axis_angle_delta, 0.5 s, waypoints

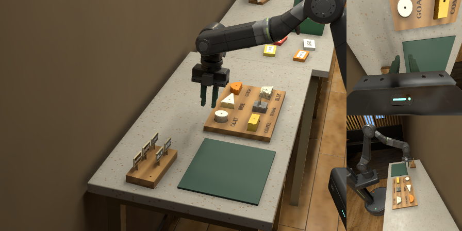R 557 -258 146, 1 3 -100, -93 36 0, 24. Base. Camera 717 1394 991, -3 -88 -48, -100 1 3

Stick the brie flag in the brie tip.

position: 11.8 11.4 -1.4; rotation: 0.07 -0.04 -1.00 1.3
base: 0.0 0.0 0.0
